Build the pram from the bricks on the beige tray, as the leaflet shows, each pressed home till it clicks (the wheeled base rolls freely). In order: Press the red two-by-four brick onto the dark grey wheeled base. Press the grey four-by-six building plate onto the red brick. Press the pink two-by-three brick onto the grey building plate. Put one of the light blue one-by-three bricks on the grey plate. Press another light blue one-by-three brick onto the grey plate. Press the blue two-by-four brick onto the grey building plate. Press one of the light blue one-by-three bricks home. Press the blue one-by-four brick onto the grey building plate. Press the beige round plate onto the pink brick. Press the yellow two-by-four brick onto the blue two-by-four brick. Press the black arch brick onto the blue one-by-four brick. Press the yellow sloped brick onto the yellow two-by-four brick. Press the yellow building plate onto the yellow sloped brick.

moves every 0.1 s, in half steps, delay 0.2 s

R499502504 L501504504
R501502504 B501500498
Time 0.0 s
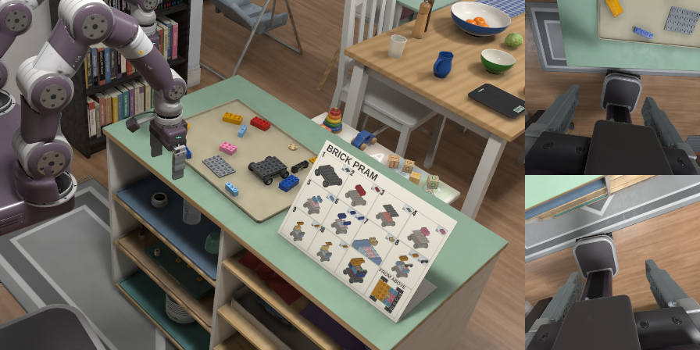C539 R470762575501600501559500419094e431654554 L441756677501600500559500419094e393667645

B502500493
B503501485
B505501477
B508502470
B510502463
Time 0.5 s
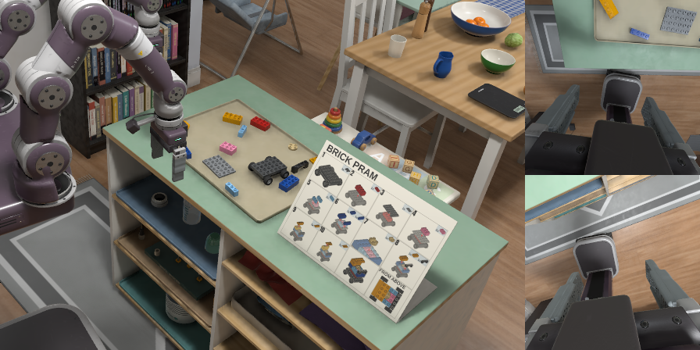C539 R471762572501600501555500417094e431654553 L446756675501600500556500417094e397667645

B512502456
B513502449
B514502443
B516503437
B517503432
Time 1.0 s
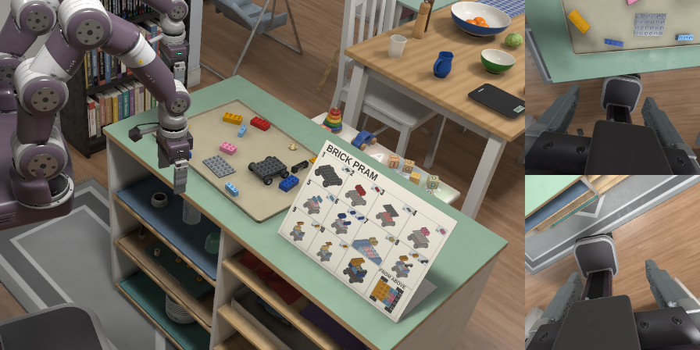C539 R475762559501600501541500409094e432654547 L468756664501600500541500409094e414667643

B518503428
B520503424
B521503420
B521503418
B522503415
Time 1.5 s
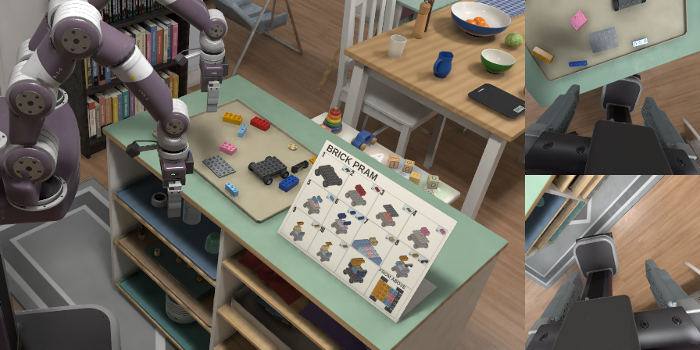C539 R476762537501600500515500401094e432654537 L497756641501600500516500401094e440667635

B522503413
B522503413
B523503413
B523503413
B522503415
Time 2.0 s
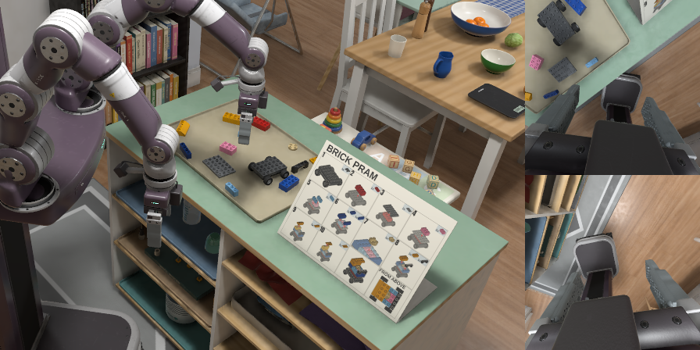C539 R470762512501600500484500401094e428654525 L522756604501600500484500401094e466667616

B522504415
B521504419
B519504424
B518503427
L503504497 B517502431
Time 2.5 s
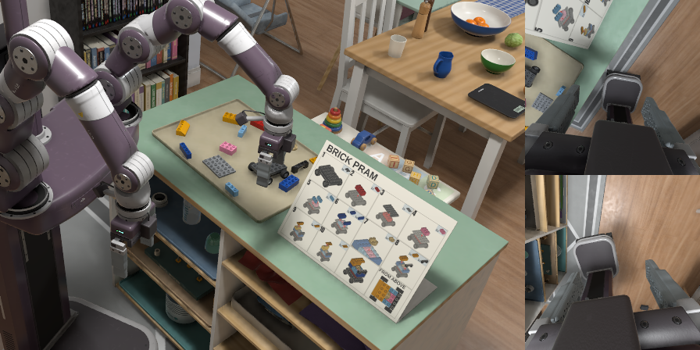C539 R458762492501600499455500411094e419653519 L535756564501600499456500410094e483665594

B517502437
B515502442
B513502448
B512502454
B510502461
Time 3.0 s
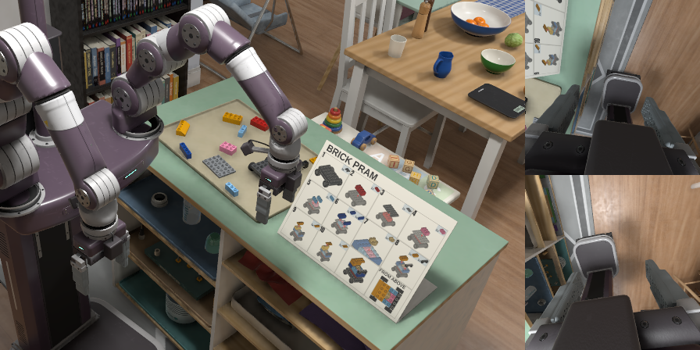C539 R445762477501600500436500423094e413653514 L536756531501600500437500423094e492665573

B508501468
B506501476
B505501483
B502501491
hold
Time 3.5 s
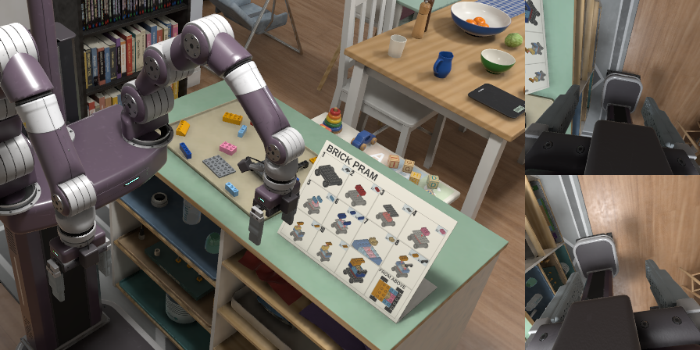C539 R437762472501600500428500430094e410653512 L534756516501600500429500430094e495665562

hold
hold
hold
hold
R502500506 L501504520500496500493
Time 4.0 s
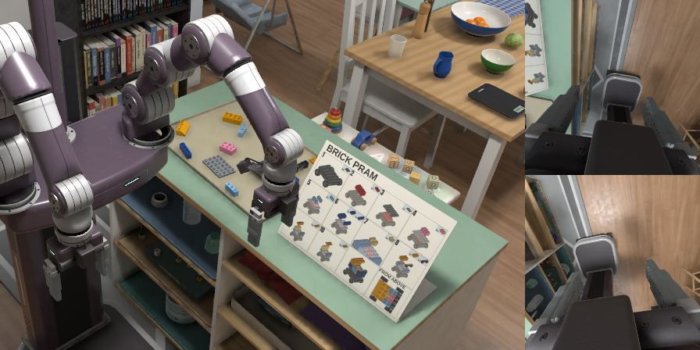C539 R437762473501600499428500431094e409653512 L533756516501600499428500430094e495665561

R502500506 L501508541500492500500
L502516568502486499500
L503522588501480498500
L503526605501474498500
L503526611502474499500
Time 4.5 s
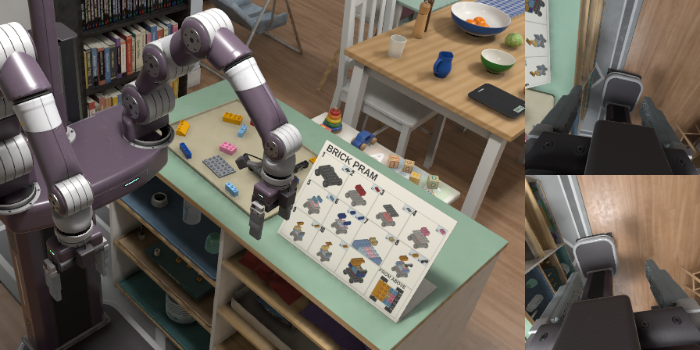C539 R437762473501600499428500431094e409653512 L533759528502600500436501423087e494662567

L503528613504474499500
L504528615504474499500
L503528613503472497500
L504528615503472497500
L504528615503474497500
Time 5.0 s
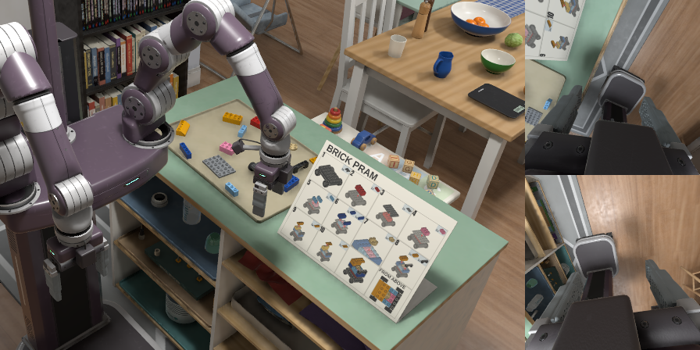C539 R437762473501600500428500431094e409653512 L533765556503600502456503410087e494659580

L505528612504474499500
L505528612504474499500
L503528613503472497500
L503528613503472497500
L506528614503474497500
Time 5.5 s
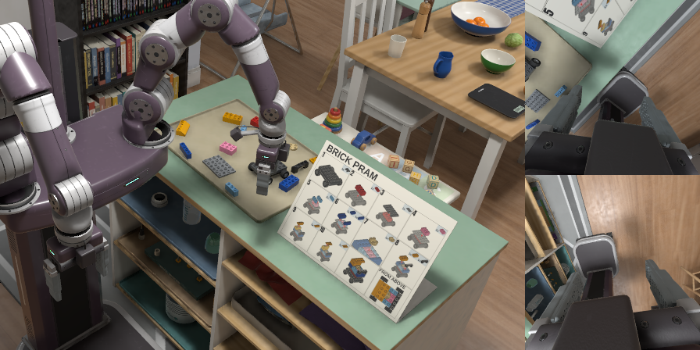C539 R437762473501600500428500431094e409653512 L533772585505600504479505402087e498660592

L506528614503474497500
L508526614505474497500
L506526614505474497500
L506528614503472497500
L506528614503472495500
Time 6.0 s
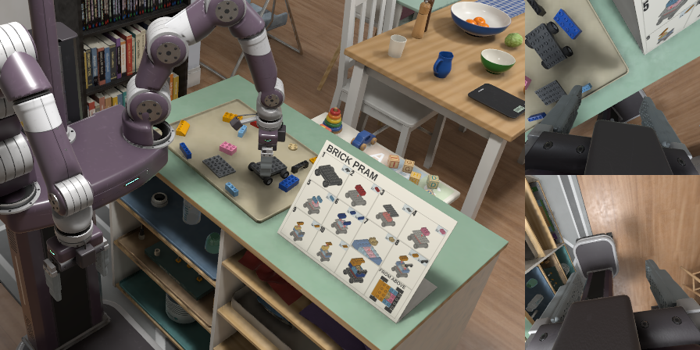C539 R437762473501600499428500431094e409653512 L533779614506600507503507400087e502664607

L506526614503474495500
L506526616503474495500
L507526618503472497500
L507528618503472497500
L507528618503474495500
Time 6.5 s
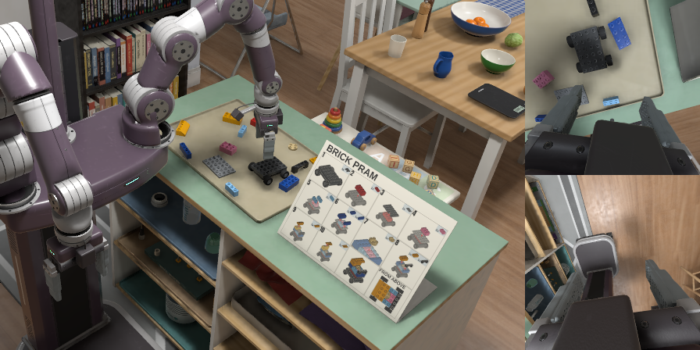C539 R437762473501600499428500431094e409653512 L533786643508599509527506404087e505672624

L506528616503474495500
L507528618503472495500
L507528618503472495500
L507528618503474495500
L504530617503474495500
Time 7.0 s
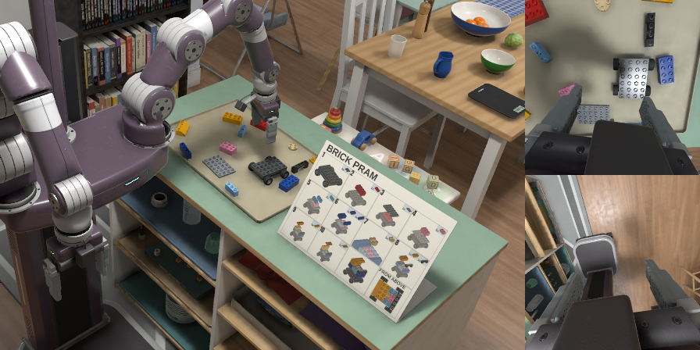C539 R437762473501600499428500431094e409653512 L534793672510599511550505414087e505683641

L507530618503472495500
L507530618503472495500
L509530618502474493500
L509532620502474493500
L511532619502474493500
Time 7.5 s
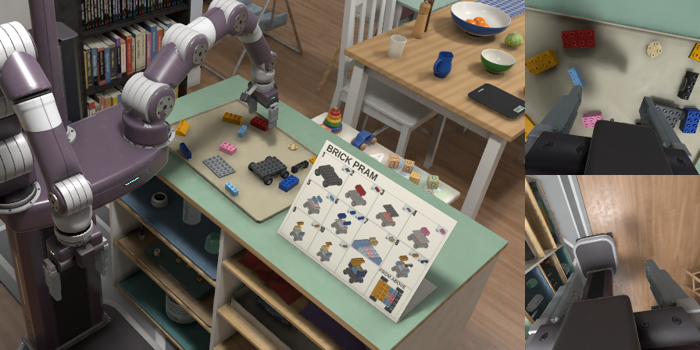C539 R437762473501600499428500431094e409653512 L534800701511598514569503428087e503699656

L512534607502478493500
L511536588503482495500
L510532561503488497500
L510524537
L511514520
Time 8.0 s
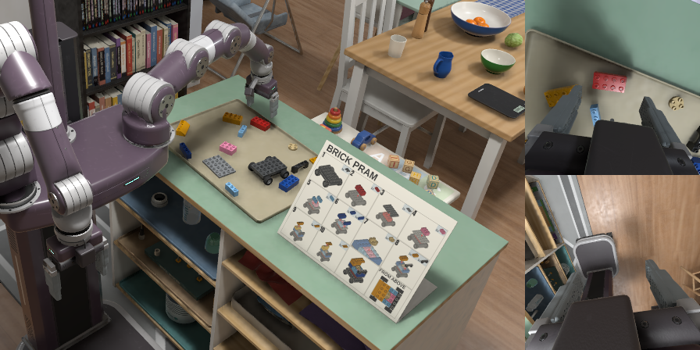C539 R437762473501600499428500431094e409653512 L534807723512598516581500441087e500721665

hold
L509506512
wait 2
L509512510
L509518510500498500500
L509528512
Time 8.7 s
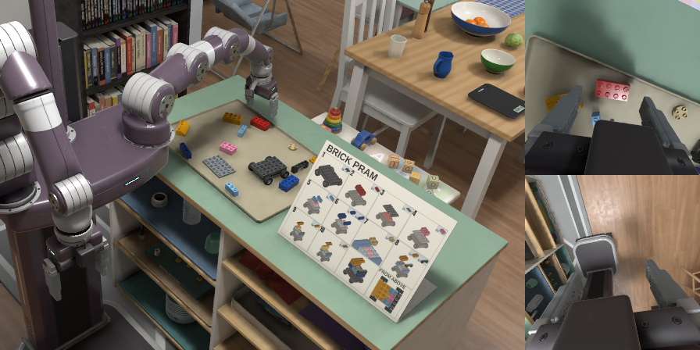C539 R437762473501600499428500431094e409653512 L534808724512598517581500442087e500724665

L509534512
L509540512
L511540511
L511542511
L510542514
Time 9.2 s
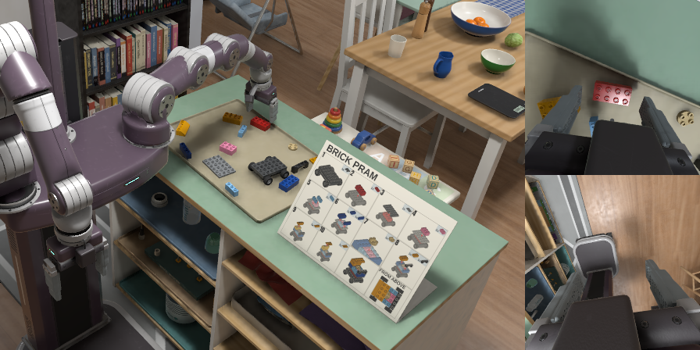C539 R437762473501600499428500431094e409653512 L534815724512598517582500443087e500731665

L510534514
L510524514
L510516514
hold
hold
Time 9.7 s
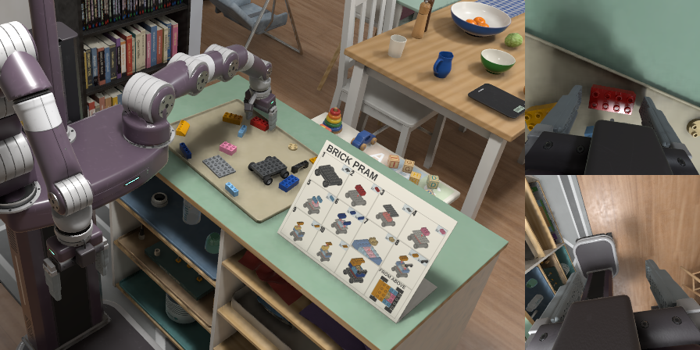C539 R437762473501600499428500431094e409653512 L534822724512598518582500443087e500737665

L510508514500500500460
L510508514500500500460
L510508514500500500460
L510508514500500500490
L510508514500500500490
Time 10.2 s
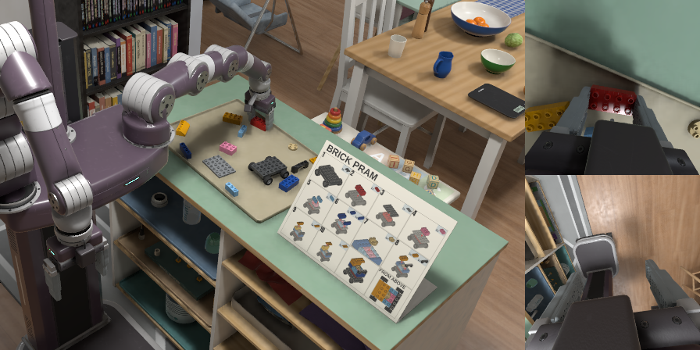C539 R437762473501600499428500431094e409653512 L534822724513598518582500443063e500737665

L510506514500500500490
hold
L510508514
hold
hold
hold
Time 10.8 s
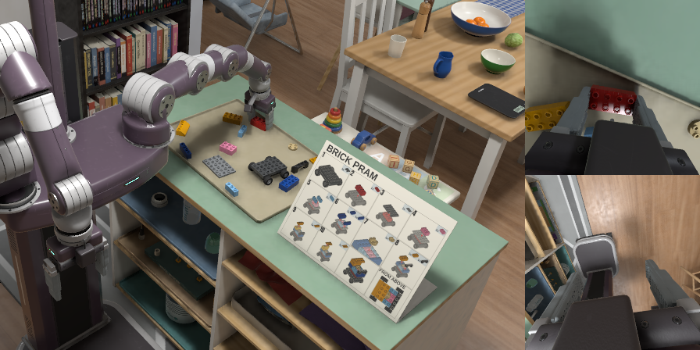C539 R437762473501600499428500431094e409653512 L534822724513598518582500443063e500737665

hold
hold
L512510515
L512512515
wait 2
L511500511
L510488506498496501500
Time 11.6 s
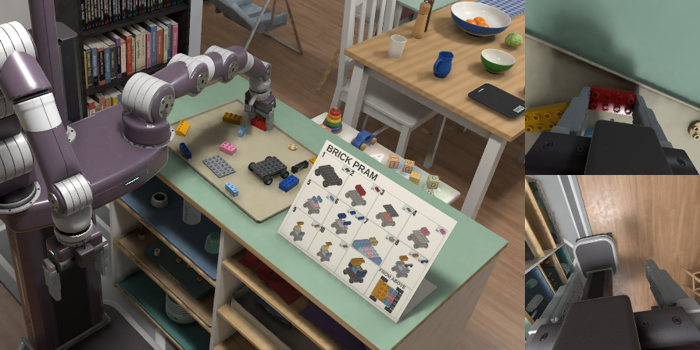C539 R436762473501600499428500431094e409653512 L535822724513597518582500443063e500738664

L511472487496486501500
L511464462494474502500
L511466431494460502500
L511476408495448503500
L512484397495442503500
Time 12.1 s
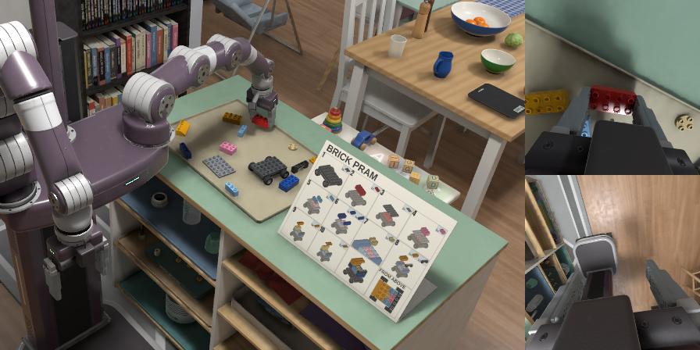C539 R437762473501600499428500431094e409653512 L535815718510598518589499454063e504721662

L514490397495442503500
L514492397494442502500
L511492396496442501500
L511492396499440502500
L512492397501440504500
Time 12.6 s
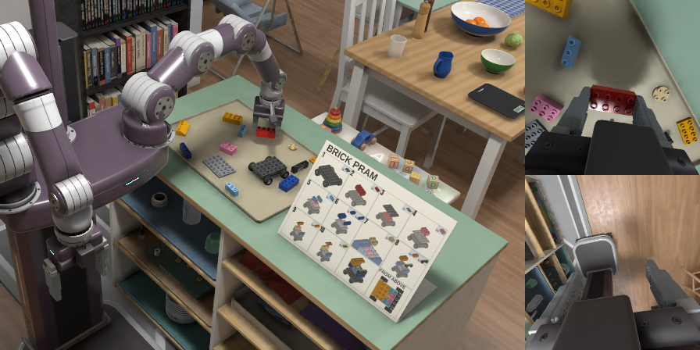C539 R437762473501600499428500431094e409653512 L538810690500598518600499504063e512704649

L512494399503442503500
L512498406502446501500
L509508427502458501500
L507516450501470502500
L506518478500484500500
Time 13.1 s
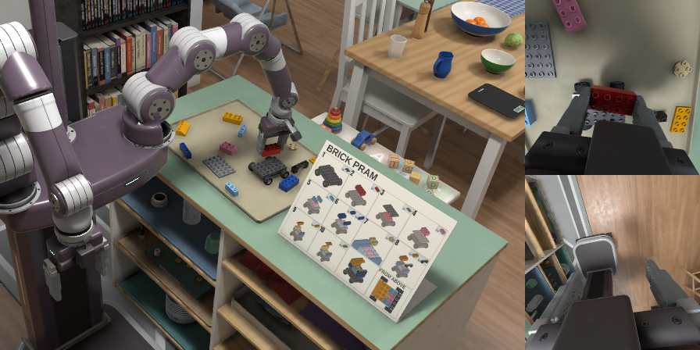C539 R437762473501600499428500431094e409653512 L541808663490598518586499552063e519699634

L505518495500494500500
hold
hold
hold
L503504505
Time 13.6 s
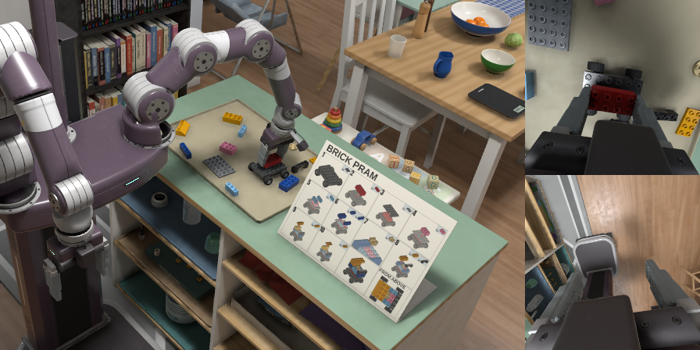C539 R437762473501600499428500431094e409653512 L541811658488598517580499560063e520700632

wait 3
L506502507
hold
hold
L503504505
hold
L503506503
L503508503501498502500
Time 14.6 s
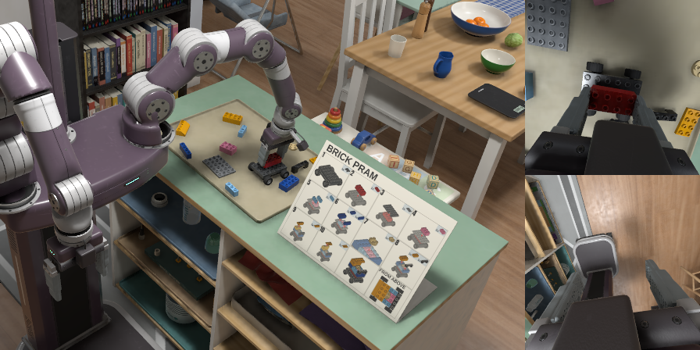C539 R437762473501600499428500431094e409653512 L541811658488598517580499560063e520701633

L501510504
L503510503
L503510503
hold
hold
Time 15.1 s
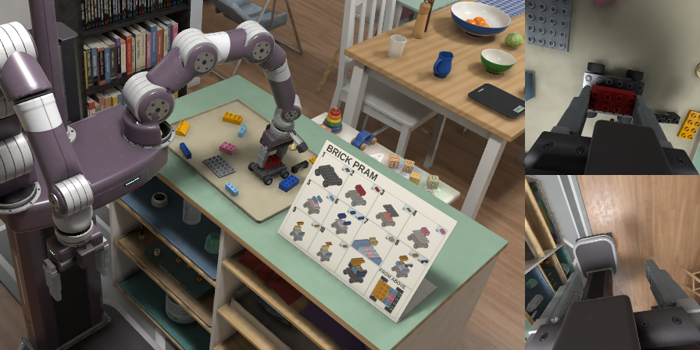C539 R437762473501600499428500431094e409653512 L541813658487598517579500561063e521702633

hold
L505502505501498502500
L505504505
L505508505
L503514503
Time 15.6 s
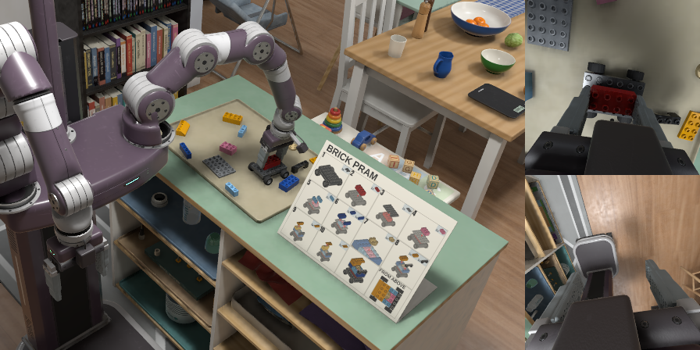C539 R437762473501600499428500431094e409653512 L541813658486598517579500561063e521702632

L503520503
L503526503
Re492504486 L503530503e498484494
L503532505
L501530504
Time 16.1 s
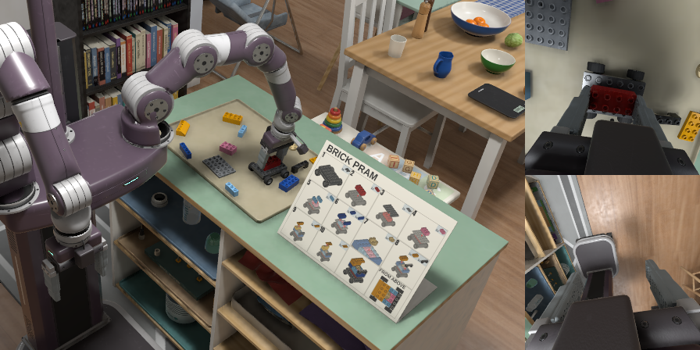C539 R436762473501600499428501431094e409653512 L541814658487598518579500561063e522704633

hold
hold
hold
L501516504
L501506502498500501513
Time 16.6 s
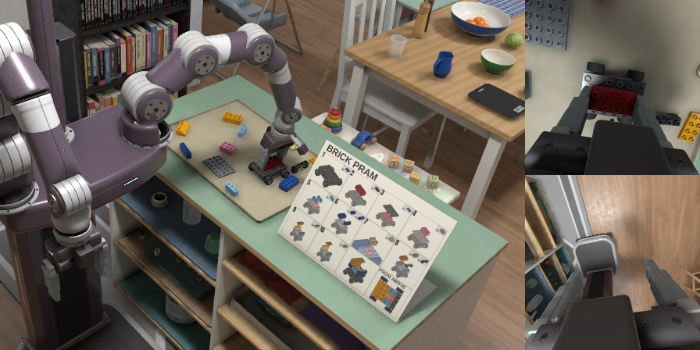C539 R436762473501600499428500431094e409653512 L541814658487598518579499561063e522704633

L503504503
L503502503
hold
L501498504
L503494505
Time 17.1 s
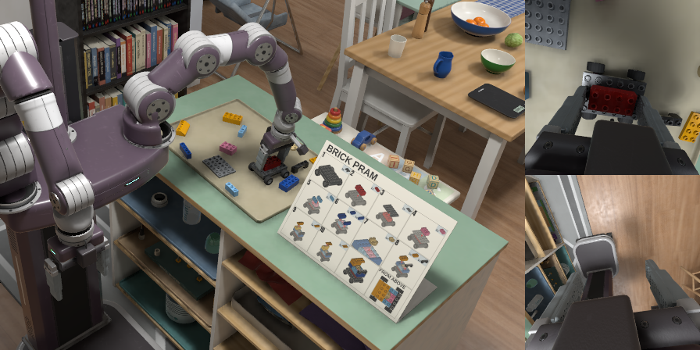C539 R437762473501600499428500431094e409653512 L541814658487598517579500561076e522703633

L503484505
L495472505
L483464507498500499512
L459472509493500496500
L433488512490500494500
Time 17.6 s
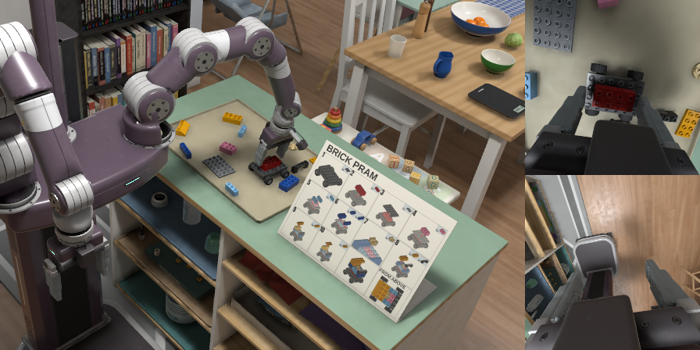C539 R437762473501600499428500431094e409653512 L539808658488598517579500561087e519697633

L417508514488500493500
L409520516488500493500
L408528518488500493500
L410532518488500493500
L422534517490500494500
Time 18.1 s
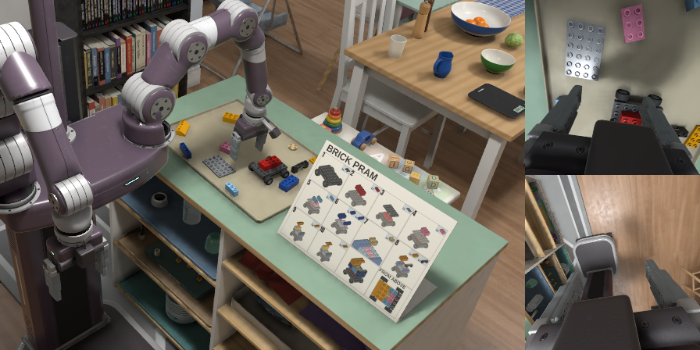C539 R437762473501600499428500431094e409653512 L517810660495600507579500561088e507691643

L440534514493500496500
L466528511495500497500
L488518509
L501508510498500501500
hold
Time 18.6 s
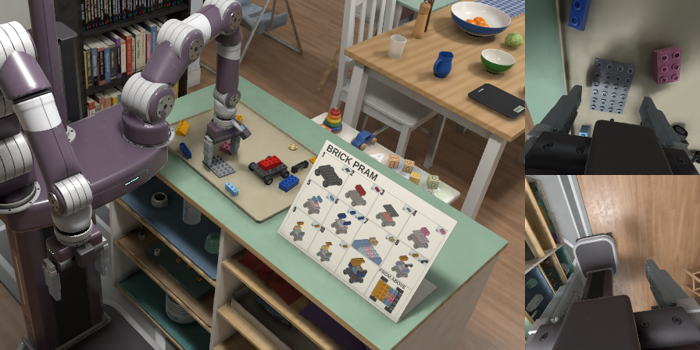C539 R437762473501600499428500431094e409653512 L502817661499600501580500560088e499695654

hold
hold
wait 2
L506500507
L503500505
hold
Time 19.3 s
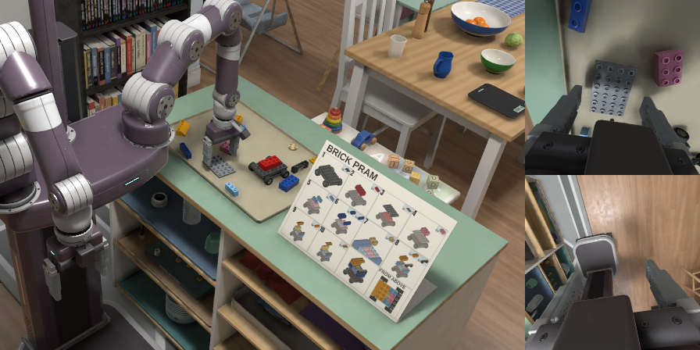C539 R437762473501600499428500431094e409653512 L502817662499600501580500561088e500695654

hold
hold
L506508507
L506516507
L506526507
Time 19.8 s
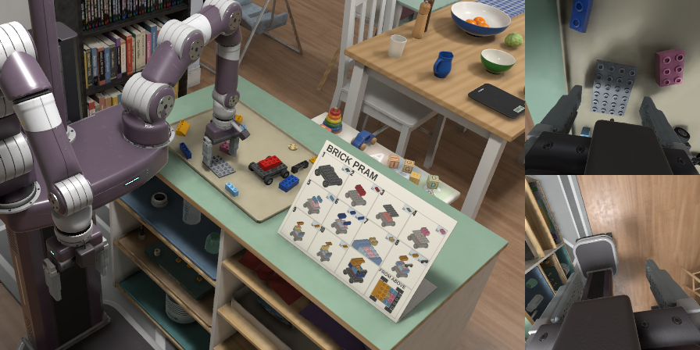C539 R437762473501600499428500431094e409653512 L502818661499600501580500560088e500695654

L506532507498500499500
L506526509
L507516511
L509508510
hold
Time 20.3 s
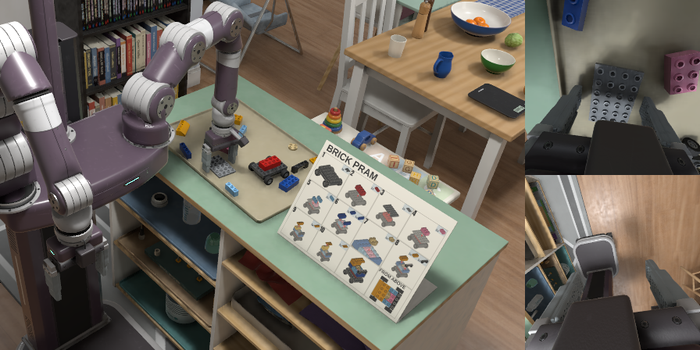C539 R437762473501600499428500431094e409653512 L502824661499600500580500560088e501701656

hold
L506500509500500500460
L506500509500500500460
L506500509500500500460
L506500509500500500490
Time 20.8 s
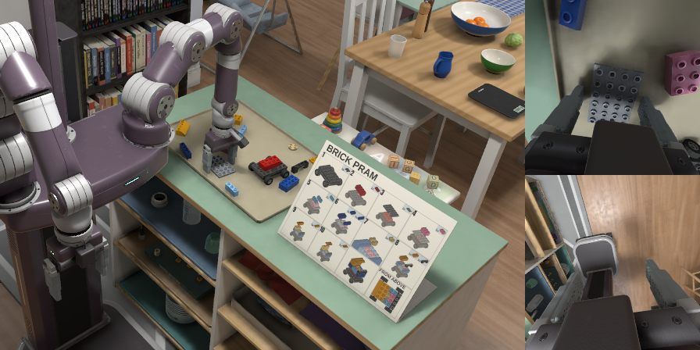C539 R437762473501600499428500431094e409653512 L502824661499600501580500561063e500702655

L506500509498500501490
L507500511498500501490
hold
hold
hold
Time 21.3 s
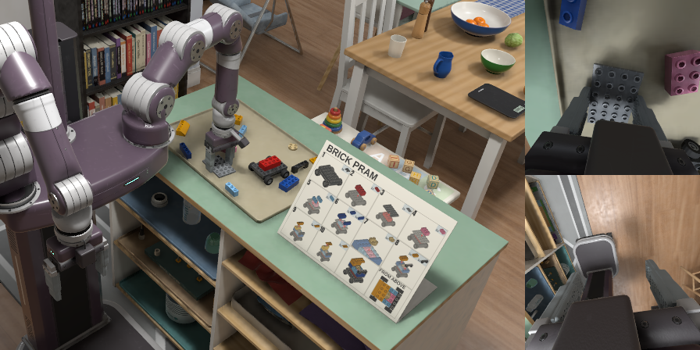C539 R437762473501600499428500431094e409653512 L502824661499600500580501561063e500702655

L506490509499502498500
L508480508499504498500
L517468510500512500500
Re492504486 L528460511498522501500e503436487
L536462509498530501500
L532476498496536501500
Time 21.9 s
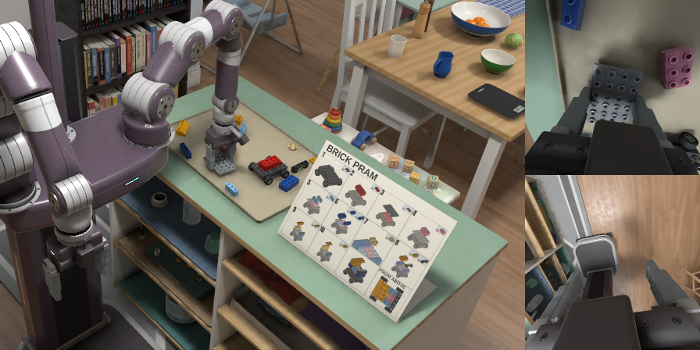C539 R437762473501600499428500431094e409653512 L504819661500600501583500555063e502696654

L536482495498540501500
L545478496498548499500
L552474501498554499500
L554476502498554501500
L554480502498554501500
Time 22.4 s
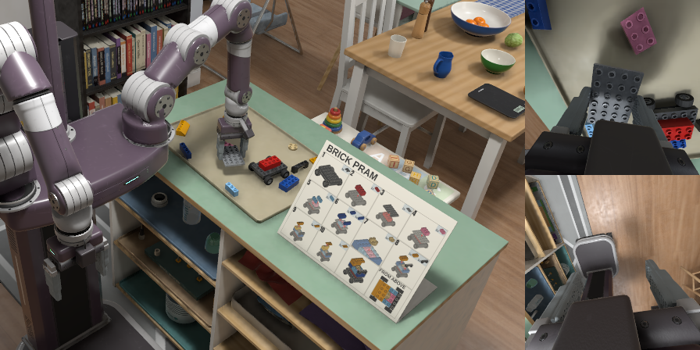C539 R437762473501600499428500431094e409653512 L513811660500600500598500521063e506690649

L554486500498554501500
L554492500499554498500
L554496500499556498500
L554500500498556501500
L554500500498554501500
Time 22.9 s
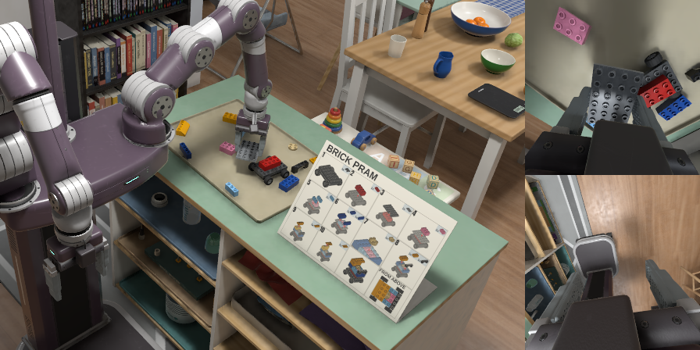C539 R437762473501600499428500431094e409653512 L526806660499600500596501471063e512689644

L552500503500554500500
L551502503499552498500
L544508503499544498500
L534514503500532500500
L523520502500520500500
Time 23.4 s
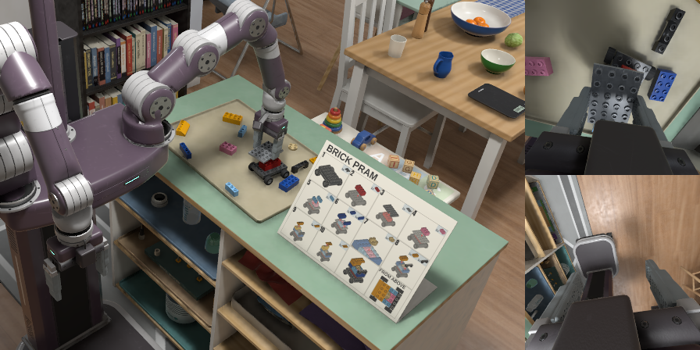C539 R437762473501600499428500431094e409653512 L539805659499600500571501430063e517692641

L513518503500510500500
L505516505
hold
hold
hold
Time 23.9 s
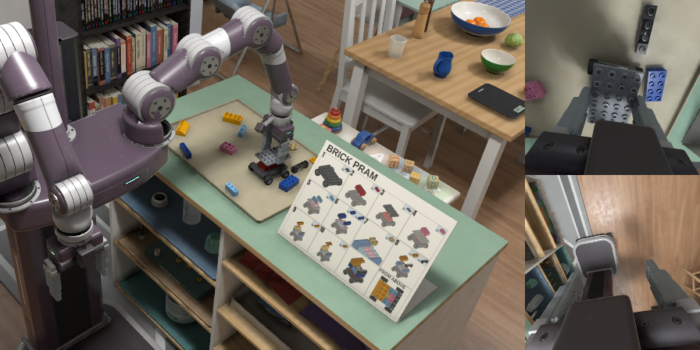C539 R437762473501600499428500431094e409653512 L543808659499600500561501421063e519696641

hold
hold
L505504505
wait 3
L498508501499500498500
L493510498
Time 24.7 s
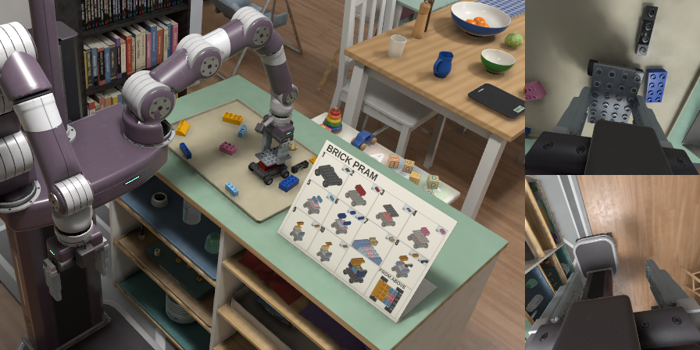C539 R437762473501600499428500431094e409653512 L543808659499600500561501421063e519696641

L493512498
L498510499
hold
L503506503
hold
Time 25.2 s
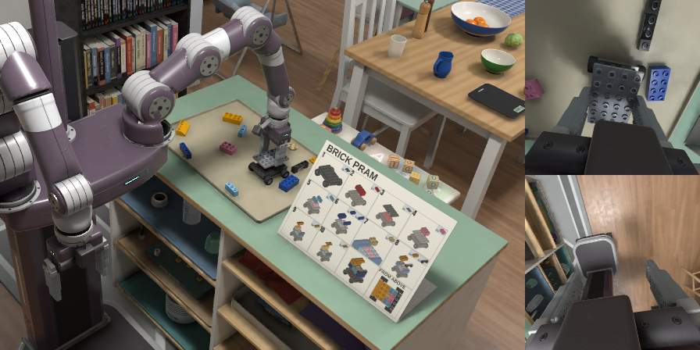C539 R437762473501600499428500431094e409653512 L541810658500600500561500421063e519696641

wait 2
L503510503
L503516503
L503520503
L501526504500500500500
L501530502
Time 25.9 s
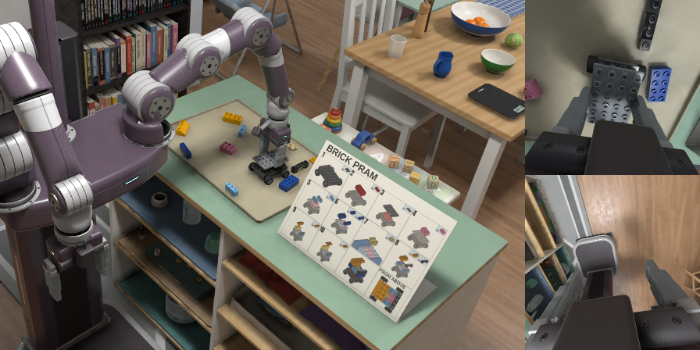C539 R437762473501600499428500431094e409653512 L541811658500600500561500421063e519697641

L501534502
hold
L501530502
hold
hold
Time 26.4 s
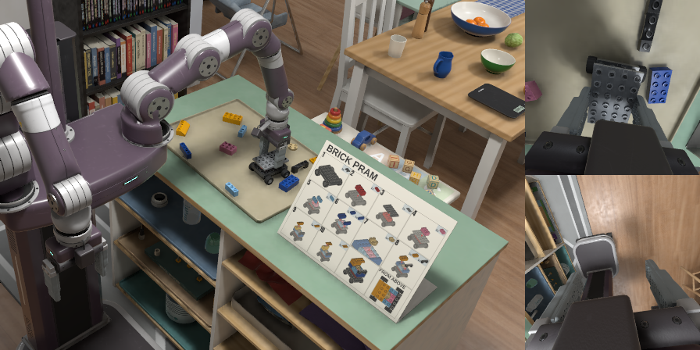C539 R436762473501600499428500431094e409653512 L542812658501600501561500421063e519698641

L501518502
L501506502499500502513
L501504502
hold
hold
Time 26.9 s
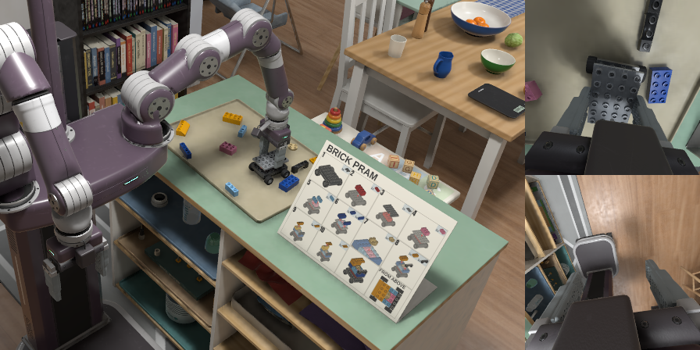C539 R437762473501600499428500431094e409654512 L541812658500600500561500421076e519697641

L503500503
L503494503
L503484505
L497472511500498500500
L484466519500494500496
